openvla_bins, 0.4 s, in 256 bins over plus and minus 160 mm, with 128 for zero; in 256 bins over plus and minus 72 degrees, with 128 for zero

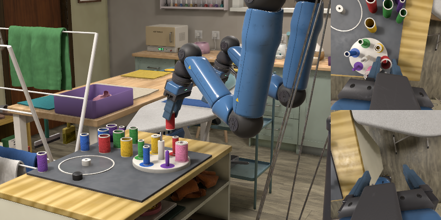R 183 -53 2086, -29 87 40, 51 -22 83, 94. L 18 14 1770, -28 86 43, 57 -21 79, 30. Base. Camera 604, -1 -97 -24

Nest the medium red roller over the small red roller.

128 128 128 128 128 128 255 139 136 116 128 128 128 76 128 128 128
